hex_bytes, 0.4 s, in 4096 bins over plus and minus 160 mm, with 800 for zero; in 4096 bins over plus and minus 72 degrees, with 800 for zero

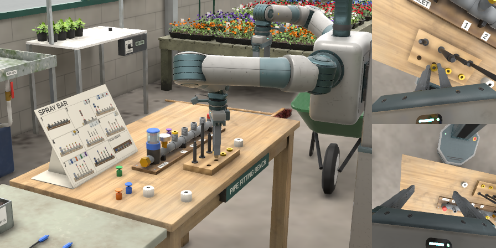R 328 573 2499, 0 100 0, -44 0 -90, 128. L 118 777 2077, 0 100 0, -7 0 100, 23. Base. Camera 842, 0 31 95, 100 0 0

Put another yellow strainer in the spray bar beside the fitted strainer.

8048007FE8008008000008709692E9800800800FFF800800800
